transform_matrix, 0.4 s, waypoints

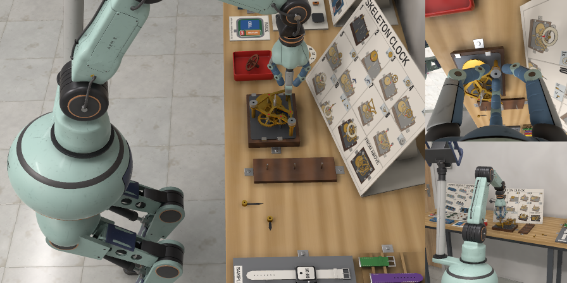R 476 52 83, 0 0 -100, 80 -60 0, 26, tips 0 -21 147, 18 10 147, -18 10 147. Base. Camera 302 -1231 1315, -2 66 -75, 100 -2 -4
matrix: 0.597 0.802 0.004 0.476 0.802 -0.597 -0.001 0.052 0.001 0.003 -1.000 0.083; gripper: 0.026; thumb: 0.000 -0.021 0.147; index: 0.018 0.010 0.147; middle: -0.018 0.010 0.147
base: 0.000 0.000 0.000

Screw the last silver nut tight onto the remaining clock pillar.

matrix: -0.312 0.950 -0.004 0.476 0.950 0.312 0.003 0.052 0.004 -0.003 -1.000 0.082; thumb: 0.000 -0.020 0.147
